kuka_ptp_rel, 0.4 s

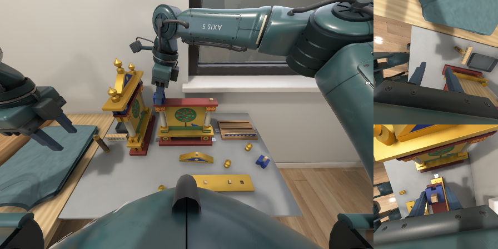R joints 110 3 -99 70 -62 76 -25, 483 94 247, -1 26 -97, 100 0 -1, 45. L joints 112 81 -91 128 -74 104 -41, 317 328 230, 0 0 -100, 100 1 0, 48. Torso joints 303. Base. Head 0 46. Camera 110 0 492, 70 0 -72, 0 -100 0

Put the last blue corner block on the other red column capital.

R: PTP_REL {A1 0.42, A2 -0.09, A3 0.33, A4 -0.40, A5 0.30, A6 0.59, A7 -0.11}
R: GRIP(47.5)
